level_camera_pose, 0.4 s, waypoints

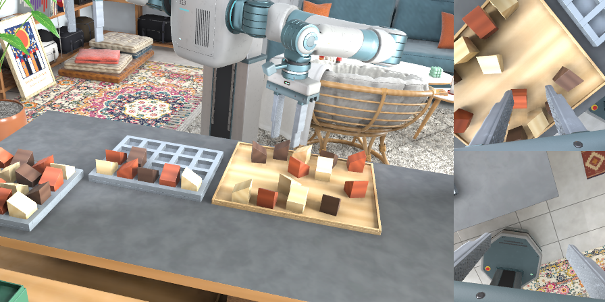R -408 363 1398, 0 100 0, -77 0 64, 128. L 185 506 1048, -1 100 0, -69 -1 73, 55. Base. Camera 620, 3 47 88, 100 -7 0
R398591599500600500423500564128 L546626512499600500431499573055 B500500500

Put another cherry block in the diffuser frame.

L558633513500600500440500580055
